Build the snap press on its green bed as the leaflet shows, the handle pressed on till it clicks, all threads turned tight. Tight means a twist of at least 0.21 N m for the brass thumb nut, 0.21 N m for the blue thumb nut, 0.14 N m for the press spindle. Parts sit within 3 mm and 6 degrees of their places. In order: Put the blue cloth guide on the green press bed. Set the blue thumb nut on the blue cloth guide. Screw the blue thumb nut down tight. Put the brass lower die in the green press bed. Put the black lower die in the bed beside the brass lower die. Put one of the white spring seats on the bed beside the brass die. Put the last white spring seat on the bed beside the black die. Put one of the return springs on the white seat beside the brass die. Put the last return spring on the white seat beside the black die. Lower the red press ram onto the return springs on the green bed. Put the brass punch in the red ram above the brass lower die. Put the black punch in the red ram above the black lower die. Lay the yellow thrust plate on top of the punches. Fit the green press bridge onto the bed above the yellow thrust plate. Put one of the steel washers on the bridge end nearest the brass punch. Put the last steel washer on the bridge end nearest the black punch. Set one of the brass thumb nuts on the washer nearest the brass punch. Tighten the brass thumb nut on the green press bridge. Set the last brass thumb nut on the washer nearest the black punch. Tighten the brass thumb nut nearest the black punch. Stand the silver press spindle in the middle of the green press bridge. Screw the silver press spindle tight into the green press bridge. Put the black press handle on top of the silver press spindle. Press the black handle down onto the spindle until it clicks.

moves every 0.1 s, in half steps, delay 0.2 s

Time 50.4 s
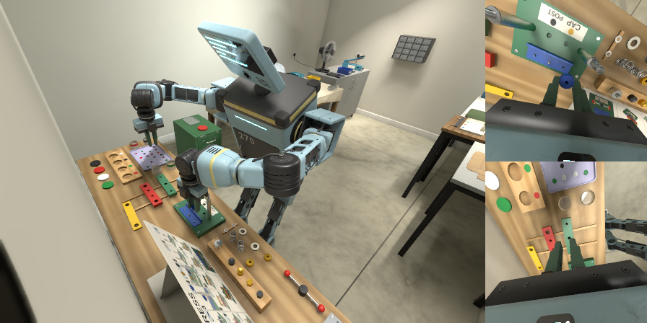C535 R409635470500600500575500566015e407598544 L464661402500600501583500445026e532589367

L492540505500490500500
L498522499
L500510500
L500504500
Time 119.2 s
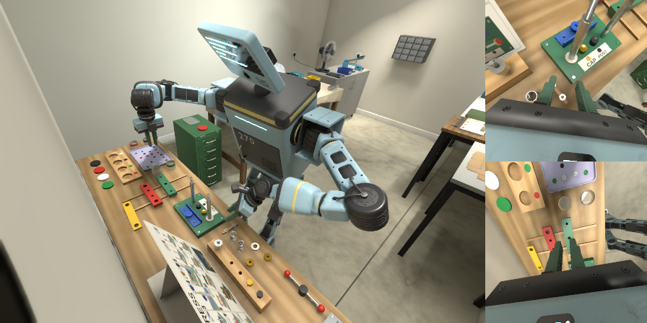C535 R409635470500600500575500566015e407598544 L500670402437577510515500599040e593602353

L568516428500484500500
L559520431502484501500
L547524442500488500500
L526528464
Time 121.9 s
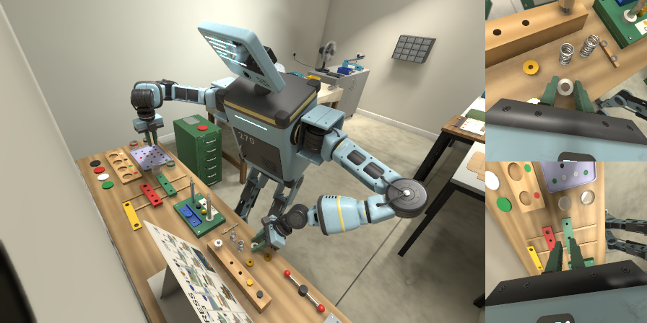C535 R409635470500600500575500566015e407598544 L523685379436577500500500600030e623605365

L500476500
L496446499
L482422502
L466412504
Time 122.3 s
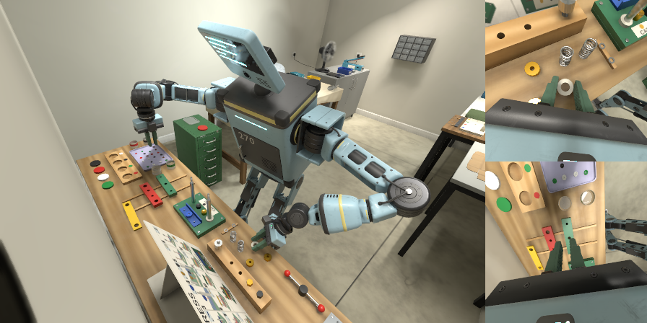C535 R409635470500600500575500566015e407598544 L523682379436577500499499600030e625604365

L445416505
L425430506
L412444510
L408452517
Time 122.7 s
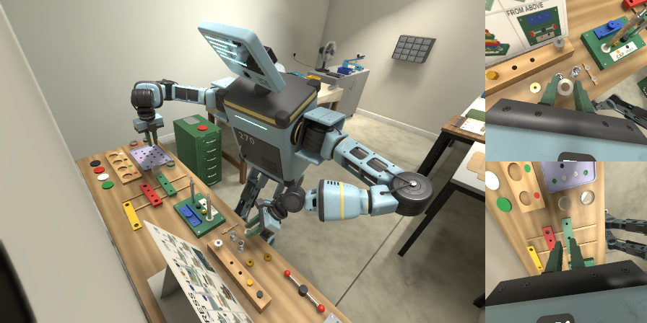C535 R409635470500600500575500566015e407598544 L513664380436577500500500600030e623600364

L409454527499498502500
L416452538
L424450551499500502500
L430450560e397468490
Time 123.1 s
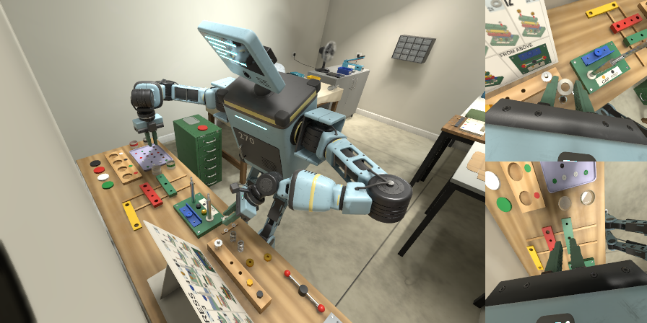C535 R409635470500600500575500566015e407598544 L493653385436577499499500600030e601596354

L438450567e395462501
L445450574
L447450578
L447452578
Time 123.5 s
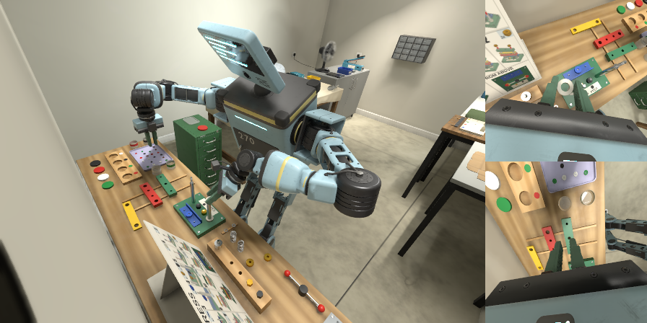C535 R409634470500600500575500566015e407598544 L479642398436577499499500600030e578589352

L447452578
L447456578e406460539
L447476578e407470544
L448502576
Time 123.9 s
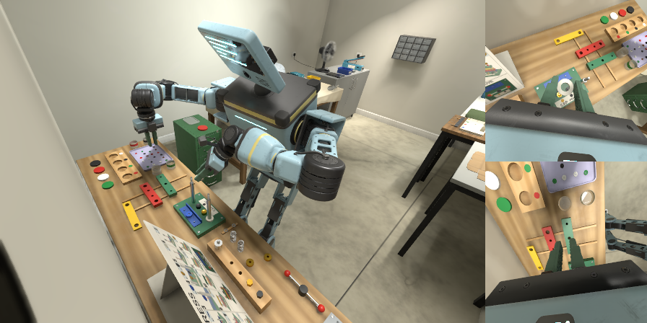C535 R409635470500600500575500566015e407598544 L467631416436577499499500600030e555582357

L462540554
L479564529
L492560509
L499538502
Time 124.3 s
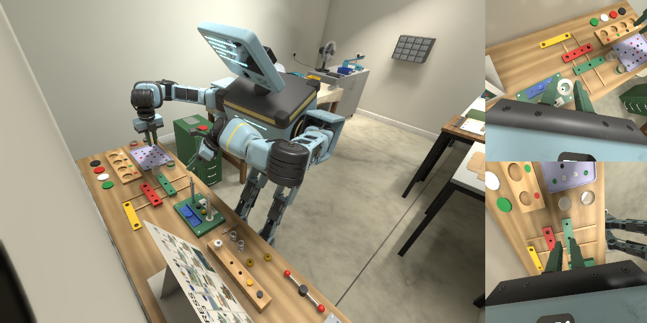C535 R409635470500600500575500566015e407598544 L457635430436577499499500600030e536580366

L502520501
L502510501
L500504500
hold
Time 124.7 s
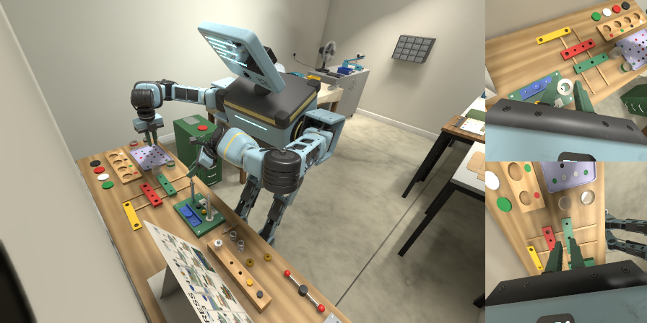C535 R409635470500600500575500566015e407598544 L457643431436577499499500600030e533586367

hold
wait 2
L499516497
L499532494499500497500
L499538494
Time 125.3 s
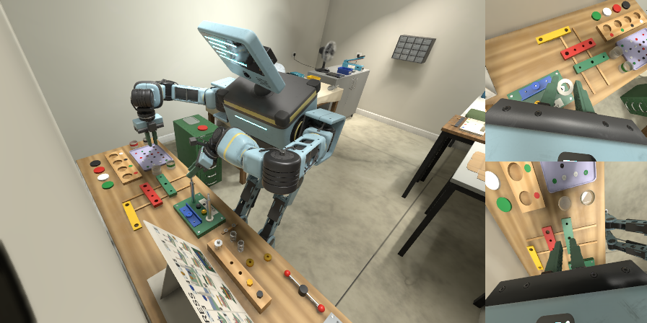C535 R409635470500600500575500566015e407598544 L457643431436576499499500600030e533587367

L499534497
L500526500
L500516500
L500512500
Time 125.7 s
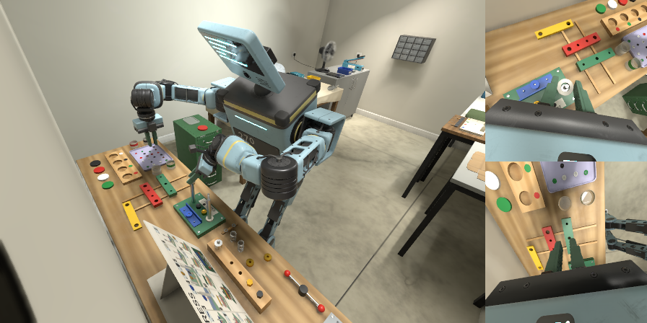C535 R409635470500600500575500566015e407598544 L457651430437577499499500600030e533592366

L500510500
hold
hold
hold
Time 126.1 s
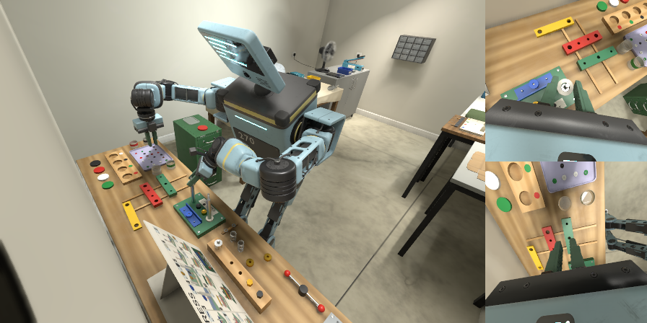C535 R409635470500600500575500566015e407598544 L457653430437577499499500600030e532594367

L500520500
L500542500
L500562500
L500576500
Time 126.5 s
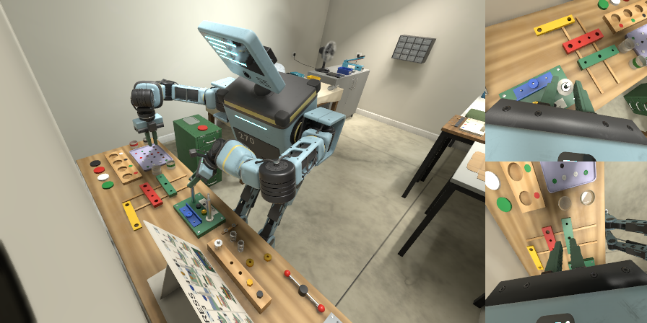C535 R409635470500600500575500566015e407598544 L457657430437577499499500600030e532595367

L498578499
L500570500
L501554498
L501536498
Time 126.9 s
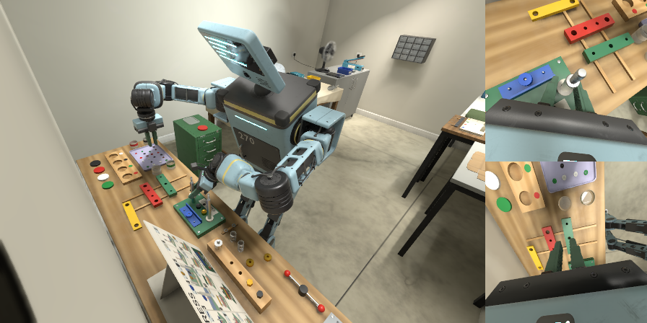C535 R409635470500600500575500566015e407598544 L457672430437577499499500600030e531606367

L500522500
L500514500500500500510
L500506500500500500508
hold
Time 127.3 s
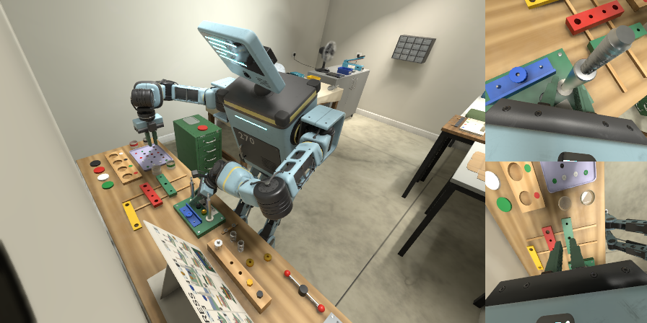C535 R409635470500600500575500566015e407598544 L457680430437577499499500600030e532613368

hold
L500500500
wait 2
L500474500e497474498
L500442500
L500416500
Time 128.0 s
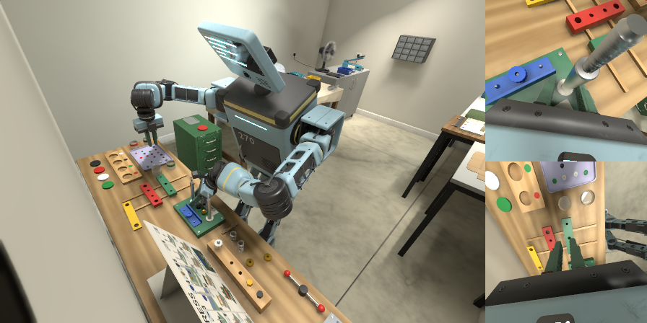C535 R409635470500600500575500566015e407598544 L457680430437577499499500600038e532613369

L500402500
L500392500
L505392496500496500497
L515400484500486500500
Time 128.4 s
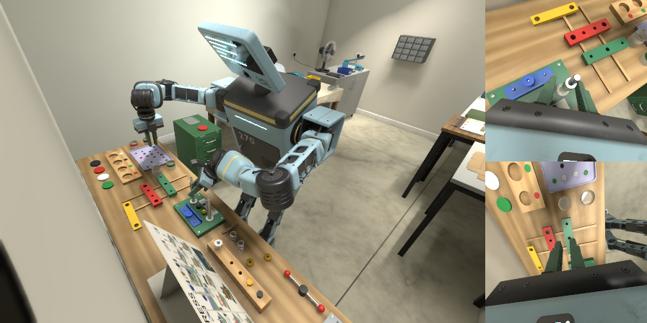C535 R409635470500600500575500566015e407598544 L457663430436577499499500600038e532600367

L528414468500476500500
L539440458500470500500
L546466451500466500500
L547486450500462500500e528478487
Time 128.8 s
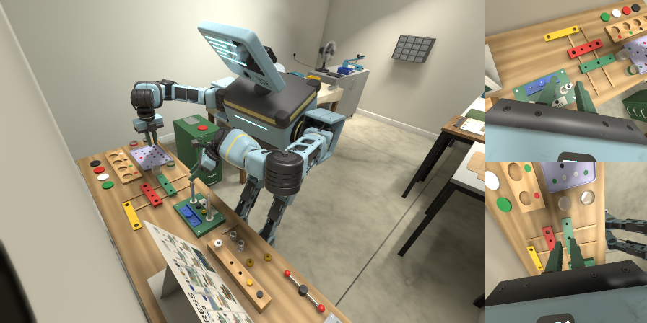C535 R409635470500600500575500566015e407598544 L460641426437577493489500599035e536586365

L547498450500462500500
L547506450499462502500
L549510451500462500500
L549510451500462500500
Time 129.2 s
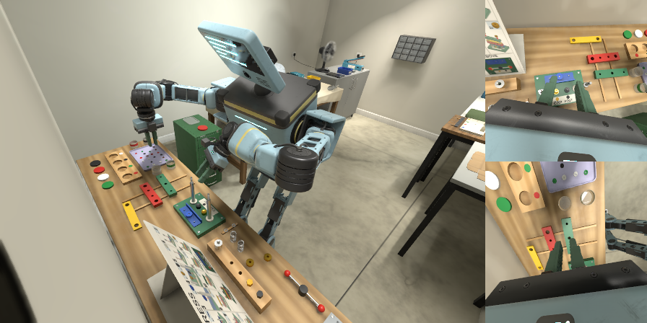C535 R409635470500600500575500566015e407598544 L471637415441577476463500593035e542581363

L549508451500462500500
L549508451500462500500
L550510452498462499500
L550514452498462499500
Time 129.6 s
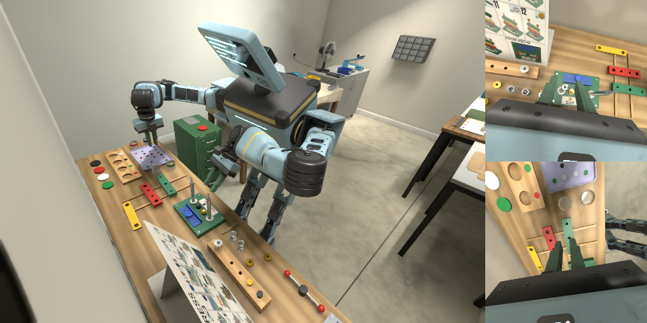C535 R409635470500600500575500566015e407598544 L481639404450577460437500578035e547582360

L550520452499462502500
L552532453499462502500e524510489
L551548454500464500500e519502493
L541570462500470500500e508520495
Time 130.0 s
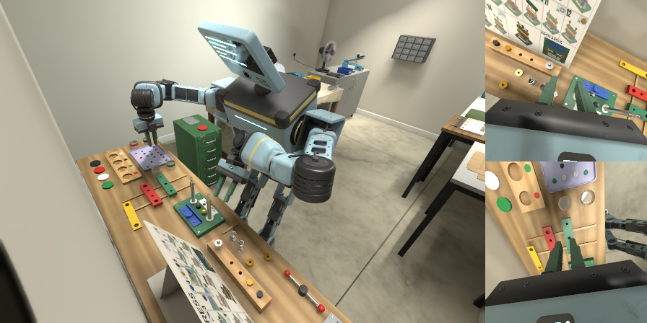C535 R409635470500600500575500566015e407598544 L492642393464577447418500557035e552585357

L531588470500476500500
L518594483498486499500
L507588493
L500564500500500500500
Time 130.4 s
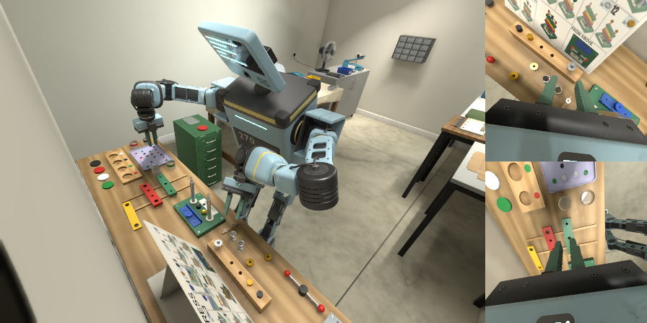C535 R409635470500600500575500566015e407597544 L502657384477577440407500536035e555591356

L499540502
L499520502
L500508500
hold
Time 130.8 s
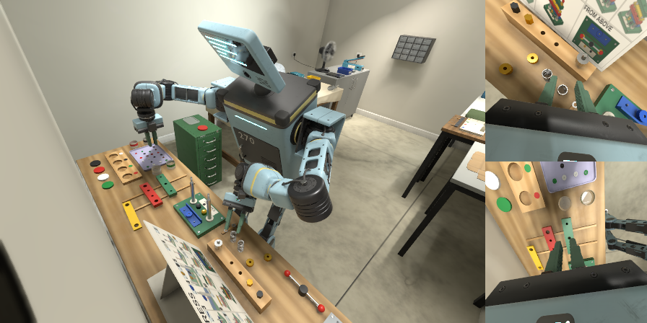C535 R409635470500600500575500566015e407597544 L503672384479576439406500534035e553600356

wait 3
L500500500
hold
hold
L503516502
L504530505
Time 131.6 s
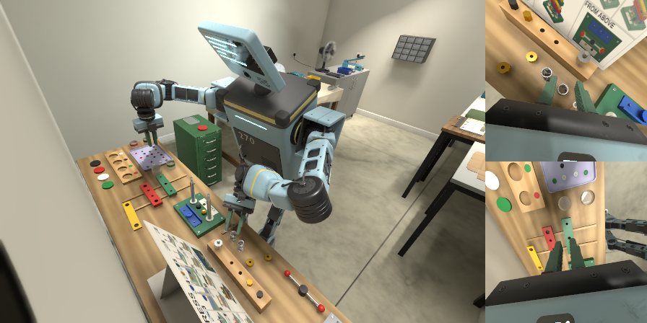C535 R409635470500600500575500566015e407597544 L503673384478577439406500534035e553601356

L502536504
L502536501
L502530501
L500522500
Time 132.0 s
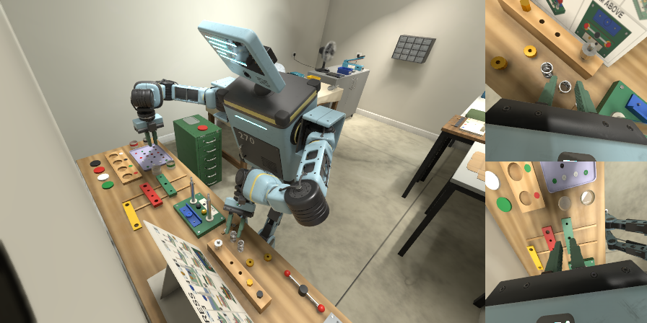C535 R409635470500600500575500566015e407597544 L503679384479577439406500534035e552605357

L500512500
hold
hold
L500500500500500500483
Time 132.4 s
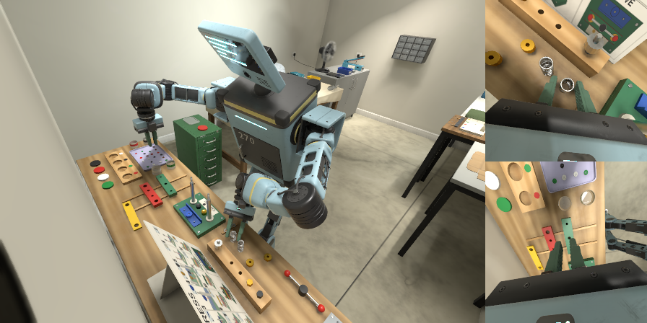C535 R409635470500600500575500566015e407597544 L503683384478577439406500534035e551608357

hold
hold
hold
hold
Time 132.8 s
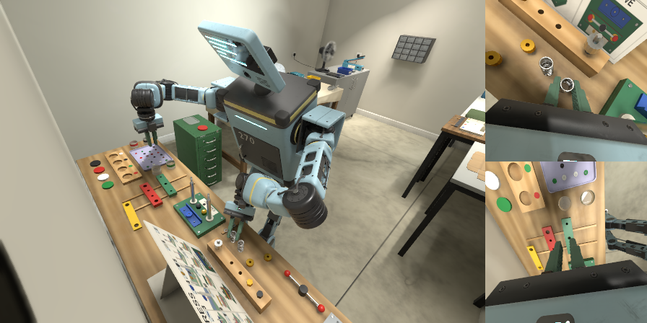C535 R409635470500600500575500566015e407597544 L503683384478577439406500534023e551608357

L500500500500500500495
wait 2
L499474502
L495446504
L486424510500502500500
L475412520500504500500
L462410533500508500500e465438513
